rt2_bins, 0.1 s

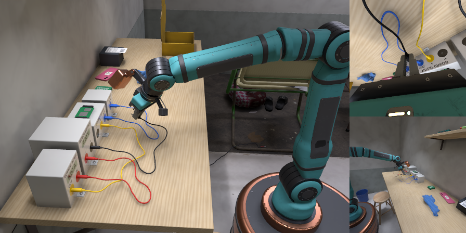R 711 158 94, 46 -19 -87, 36 93 -1, 9. Camera 352 983 675, 21 -81 -55, -96 -26 1

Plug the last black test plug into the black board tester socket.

0 138 138 121 128 129 148 255
